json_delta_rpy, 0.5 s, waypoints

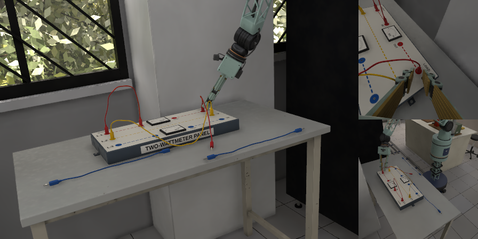R 103 -971 92, 42 -36 -83, -65 -76 0, 30. Camera 895 408 521, -40 -87 -30, -89 44 -9

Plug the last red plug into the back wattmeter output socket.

{"arm": {"position": {"x": -7.1, "y": 72.5, "z": 103.7}, "rotation": {"roll": 12.1, "pitch": 1.3, "yaw": -17.3}}}
